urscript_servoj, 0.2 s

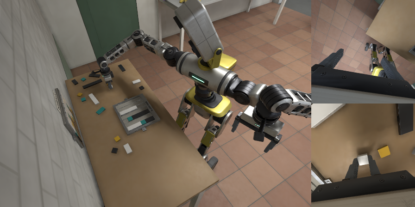R joints 65 96 -85 82 96 -71 8, 299 -610 33, 0 0 -100, -39 -92 0, 29. L joints 170 67 -132 107 -54 115 -143, 301 349 377, 0 0 -100, 0 -100 0, 110. Torso joints 413. Base. Camera 757 369 975, -44 -48 -75, -69 72 -5
servoj([1.1354, 1.6808, -1.4777, 1.4348, 1.6694, -1.2373, 0.1438]) # right
rq_move(188) # right
servoj([2.9644, 1.1665, -2.2999, 1.8603, -0.9445, 2.0075, -2.4956]) # left
rq_move(0) # left
set_torso([0.413])
set_base([0.000, 0.000, 0.0000])

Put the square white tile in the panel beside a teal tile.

servoj([1.1579, 1.6925, -1.4186, 1.5291, 1.6342, -1.3114, 0.2323]) # right
rq_move(211) # right
